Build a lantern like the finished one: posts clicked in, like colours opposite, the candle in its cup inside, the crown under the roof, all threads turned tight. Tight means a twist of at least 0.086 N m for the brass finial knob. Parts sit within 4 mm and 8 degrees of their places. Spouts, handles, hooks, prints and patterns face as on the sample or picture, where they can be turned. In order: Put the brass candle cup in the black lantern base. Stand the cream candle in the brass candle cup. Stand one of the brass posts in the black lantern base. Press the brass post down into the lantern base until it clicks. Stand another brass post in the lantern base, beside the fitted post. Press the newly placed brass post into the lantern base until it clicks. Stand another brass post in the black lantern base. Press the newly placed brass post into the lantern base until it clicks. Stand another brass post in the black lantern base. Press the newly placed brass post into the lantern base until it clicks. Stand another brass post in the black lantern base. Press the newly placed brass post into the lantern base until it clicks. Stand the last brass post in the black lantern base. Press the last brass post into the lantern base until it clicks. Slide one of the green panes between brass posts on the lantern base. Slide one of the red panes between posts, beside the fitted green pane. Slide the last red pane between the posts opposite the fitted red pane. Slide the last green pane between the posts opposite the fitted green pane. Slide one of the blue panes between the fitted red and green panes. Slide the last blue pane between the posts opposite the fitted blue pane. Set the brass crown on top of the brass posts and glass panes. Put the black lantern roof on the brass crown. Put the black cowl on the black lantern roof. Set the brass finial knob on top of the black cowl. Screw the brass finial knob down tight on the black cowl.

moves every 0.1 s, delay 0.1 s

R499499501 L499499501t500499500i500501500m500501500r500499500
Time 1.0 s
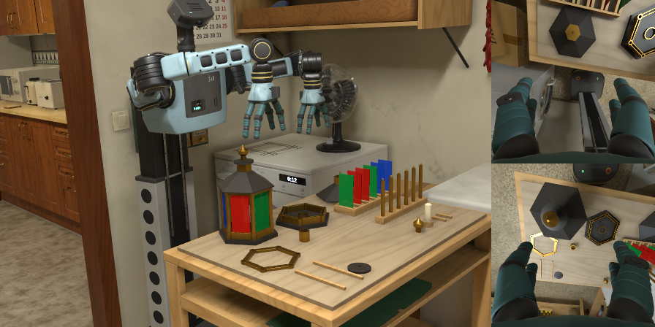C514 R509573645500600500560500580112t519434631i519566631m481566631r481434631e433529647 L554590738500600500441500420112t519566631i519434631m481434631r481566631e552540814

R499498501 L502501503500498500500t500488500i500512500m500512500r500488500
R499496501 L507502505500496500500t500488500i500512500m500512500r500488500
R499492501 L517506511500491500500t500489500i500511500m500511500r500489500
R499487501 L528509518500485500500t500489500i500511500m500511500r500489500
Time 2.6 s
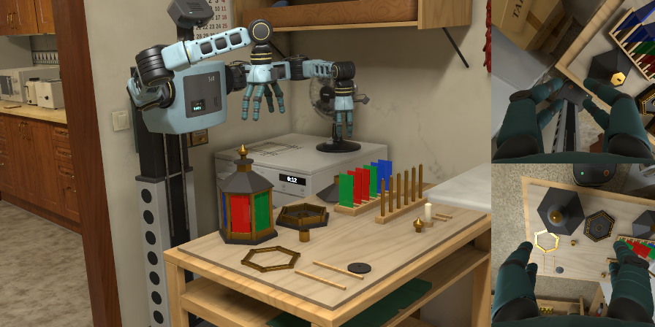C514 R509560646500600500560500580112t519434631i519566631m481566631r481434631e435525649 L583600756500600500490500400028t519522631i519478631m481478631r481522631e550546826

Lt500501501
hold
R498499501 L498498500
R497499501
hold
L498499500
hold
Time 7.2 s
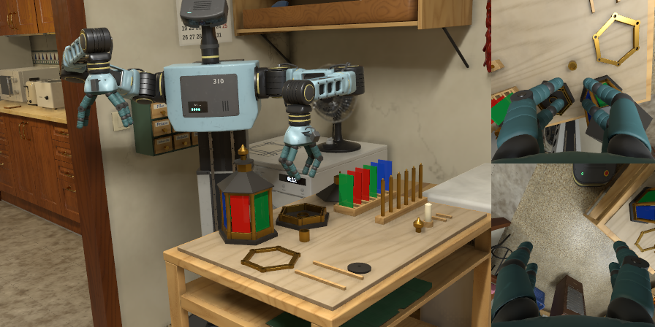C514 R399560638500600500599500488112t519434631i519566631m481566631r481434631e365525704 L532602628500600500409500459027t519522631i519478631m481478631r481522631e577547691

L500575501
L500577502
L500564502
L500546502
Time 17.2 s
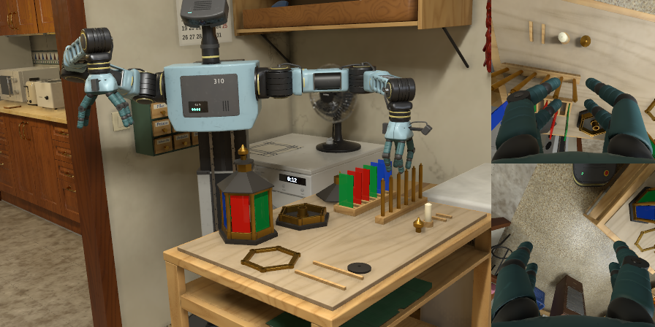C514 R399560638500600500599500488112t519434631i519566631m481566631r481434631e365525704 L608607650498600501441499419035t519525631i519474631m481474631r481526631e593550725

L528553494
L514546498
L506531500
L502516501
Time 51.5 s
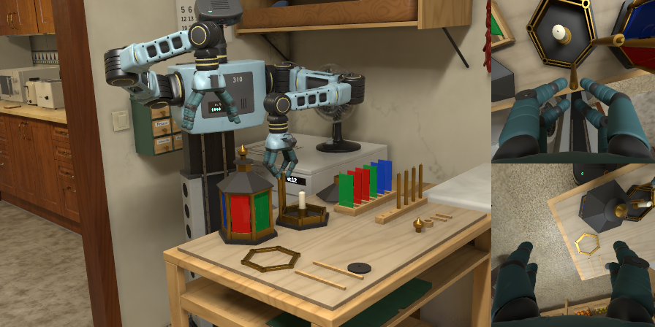C514 R473560619500600500591500542112t519434631i519566631m481566631r481434631e410525658 L520616686500600500412500453017t519518631i519484630m481487630r481511630e584557728

L500501501i500499501
L500504501r500503500
L500508501r500502500
L500512502m500499500
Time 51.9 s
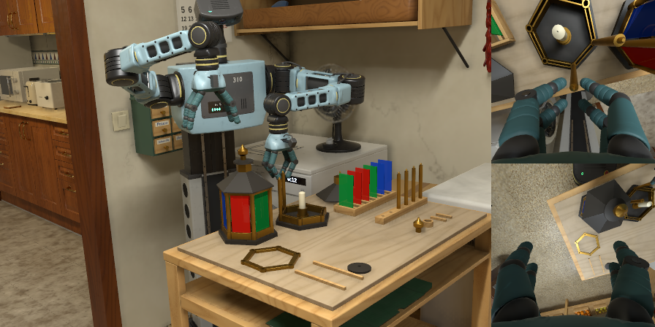C514 R473560619500600500591500542112t519434631i519566631m481566631r481434631e410525658 L520617685500600500412500453018t519517631i519483631m481484631r481516631e584557728

L500515501
L501517499
L502522496
L504528494
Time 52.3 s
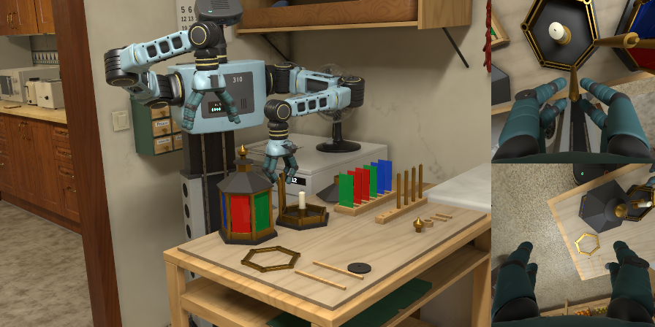C514 R473560619500600500591500542112t519434631i519566631m481566631r481434631e410525658 L521623685500600500412500453018t519517631i519483631m481483631r481517631e584560728

L504530493
L502526496
L501519499
L500514501
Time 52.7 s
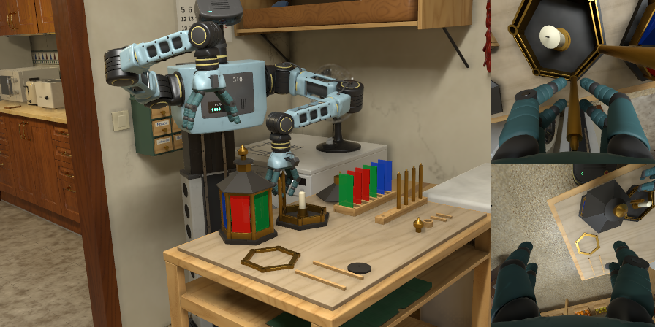C514 R474560619500600500591500542112t519434631i519566631m481566631r481434631e410525658 L522631683500600500412500453018t519517631i519483631m481483631r481517631e583564728

L500511501
L500510501
L500510501
hold
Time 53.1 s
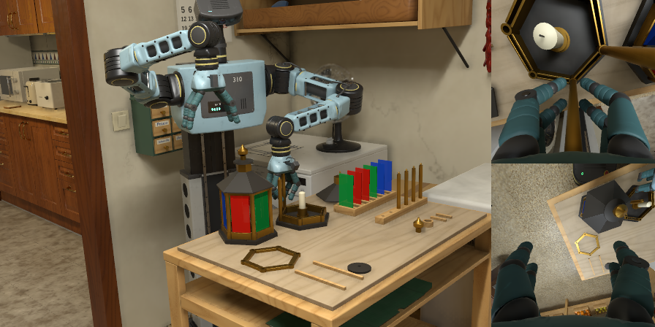C514 R473560619500600500591500542112t519434631i519566631m481566631r481434631e410525657 L522634683500600499412500453018t519517631i519483631m481483631r481517631e582565728

hold
hold
L501500502t500504500i500496500m500496500r500504500
L501492502
L500484502
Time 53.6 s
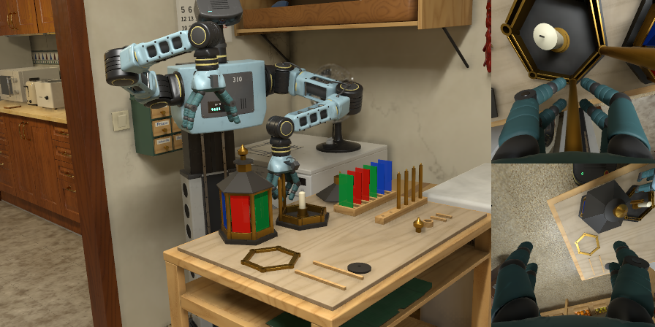C514 R473560619500600500591500542112t519434631i519566631m481566631r481434631e410525657 L522633683500600499412499453021t519519631i519481631m481481631r481519631e582565728

L500475502i500498500
L499458502
L501443502500499500500
L510433499500494500500
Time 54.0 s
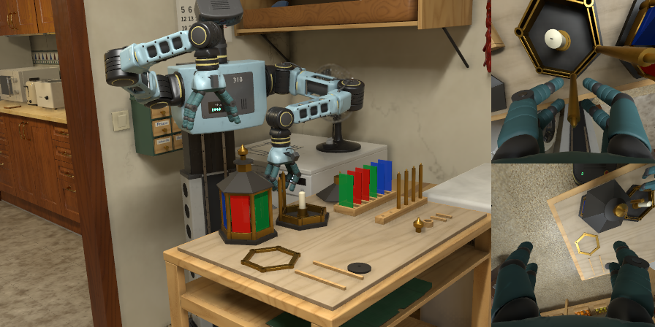C514 R473560619500600500591500542112t519434631i519566631m481566631r481434631e410525658 L522624683500600500412500453026t519521631i519479631m481479631r481521631e583562728

L523433496501486500500
L544450492501473500500
L563471489501461500500e521484530
L576489487500452500500
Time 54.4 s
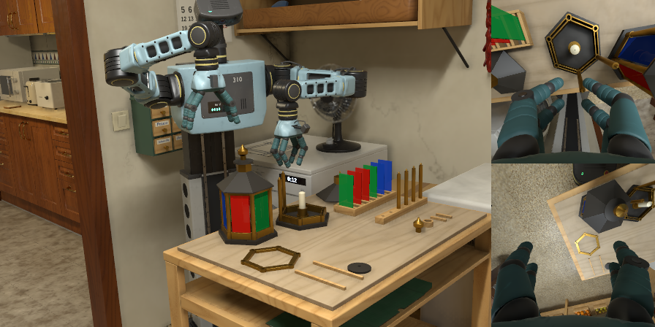C514 R473560619500600500591500542112t519434631i519566631m481566631r481434631e410525658 L530604681500600500422500437026t519521631i519479631m481479631r481521631e587553731

L581498486500449500500
L583502486500448499500
L583504485500448499500
L582504485500448499500
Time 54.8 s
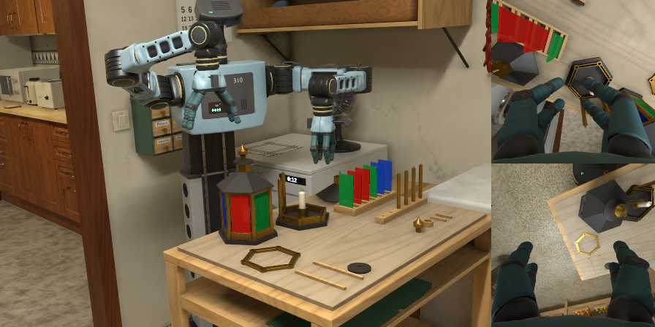C514 R474560619500600500591500542112t519434631i519566631m481566631r481434631e410525658 L557603677499600500469500405026t519521631i519479631m481479631r481521631e594552743

L582504485500448499500
L583504485500448499500
L582505486500448499500
L576507487500452499500
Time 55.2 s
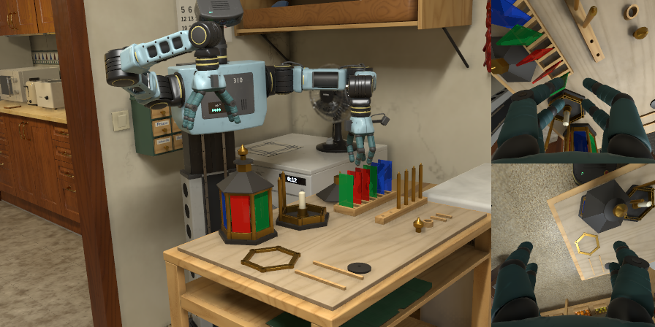C514 R474560619500600500591500542112t519434631i519566631m481566631r481434631e410525658 L585605672499600500528501404026t519521631i519479631m481479631r481521631e595552748

L566510489500458498500
L546514492500471498500
L526517496500483498500
L511514499
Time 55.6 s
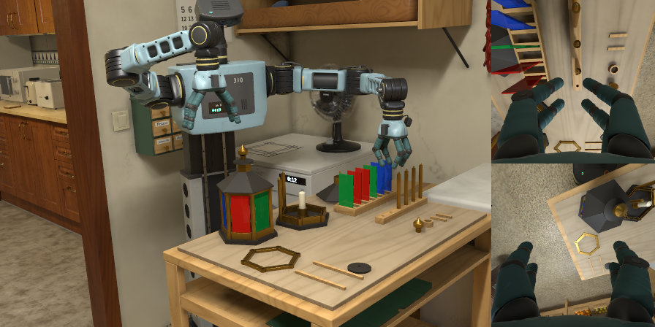C514 R474560619500600500591500542112t519434631i519566631m481566631r481434631e410525658 L606609669499600501568501427026t519521631i519479631m481479631r481521631e594554745

L503508500499497499500
hold
hold
hold
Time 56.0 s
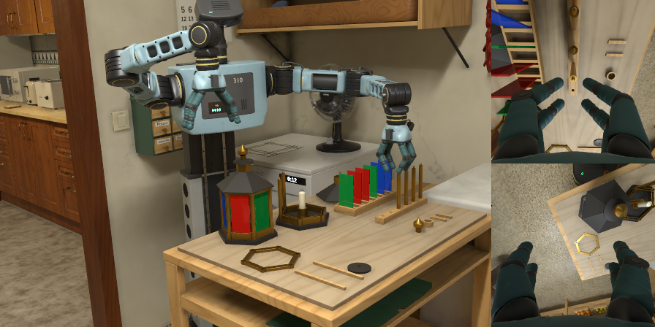C514 R474560619500600500591500542112t519434631i519566631m481566631r481434631e410525658 L607611669499600500570500429026t519521631i519479631m481479631r481521631e594554745

hold
hold
L498499501
hold
L498499501
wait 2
L498509500500500499500t500496500i500505500m500505500r500495500e498501496
L498518500e498502495
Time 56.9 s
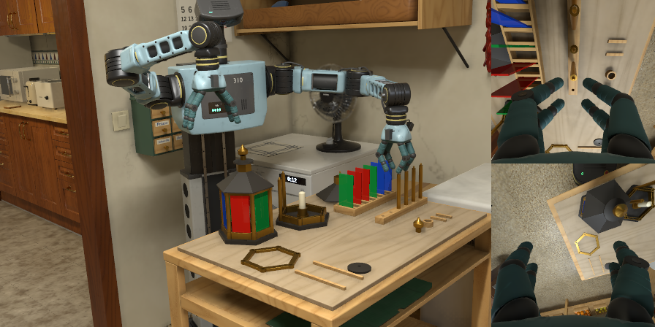C514 R474560619500600500591500542112t519434631i519566631m481566631r481434631e410525658 L607612669500600500570500428025t519520631i519479631m481480631r481520631e594555745

L498522500t500496500i500505500m500505500e497506495
L499519501t500496500i500506500m500505500r500495500e498507496
L499513501t500496500i500505500m500505500r500496500
Lt500496500i500505500m500505500r500496500
